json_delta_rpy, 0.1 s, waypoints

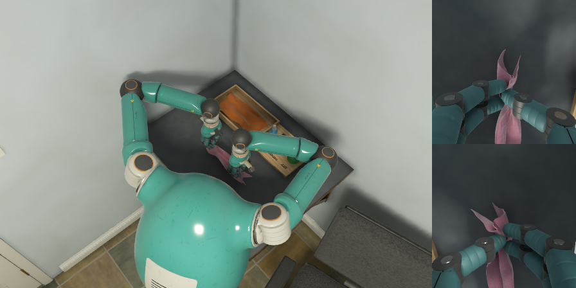R 319 -24 130, 0 0 -100, -89 46 0, 0, tips 0 -6 143, 12 7 145, -12 6 145. L 400 132 130, 0 0 -100, 89 -46 0, 0, tips 0 6 143, 12 -5 144, -12 -7 145. Base. Camera -445 -296 1550, 50 24 -83, 41 -91 -2

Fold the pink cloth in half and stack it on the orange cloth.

{"right": {"position": {"x": 43.0, "y": 18.7, "z": 24.8}, "rotation": {"roll": 0.5, "pitch": 0.9, "yaw": -0.1}, "thumb": {"thumb_x": 0.0, "thumb_y": 14.1, "thumb_z": -8.0}, "index": {"index_x": 0.0, "index_y": -11.7, "index_z": -5.2}, "middle": {"middle_x": 0.0, "middle_y": -11.5, "middle_z": -5.2}}, "left": {"position": {"x": 42.7, "y": 20.1, "z": 24.3}, "rotation": {"roll": 0.8, "pitch": 1.5, "yaw": 0.0}, "thumb": {"thumb_x": 0.0, "thumb_y": -14.9, "thumb_z": -8.1}, "index": {"index_x": 0.0, "index_y": 11.0, "index_z": -5.0}, "middle": {"middle_x": 0.0, "middle_y": 13.0, "middle_z": -6.0}}, "base": {"forward": -0.5, "left": 0.0, "turn_left": 0.0}}
